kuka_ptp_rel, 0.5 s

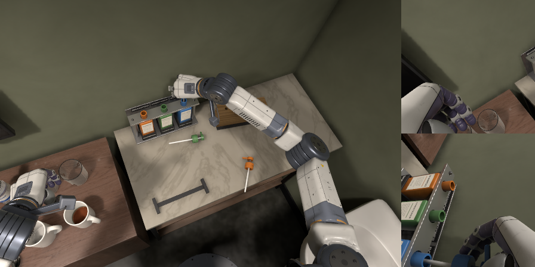R joints 66 31 -55 80 57 -57 -42, 737 -144 238, 58 -22 -79, 35 94 -1, 27, tips 15 26 124, 24 68 125, 6 68 125, -10 43 56, -22 41 51. L joints 83 76 -61 124 75 -77 49, 498 300 347, 7 -11 -99, -100 0 -7, 24, tips 15 -27 124, 21 -66 126, 4 -66 125, -13 -67 121, -28 -69 110. Torso joints 724. Camera 219 86 1055, 37 -24 -90, -39 -92 8

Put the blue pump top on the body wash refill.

R: PTP_REL {A1 -3.65, A2 -0.37, A3 -0.76, A4 -1.33, A5 -1.88, A6 4.14, A7 -0.69}
R: GRIP(12.5)
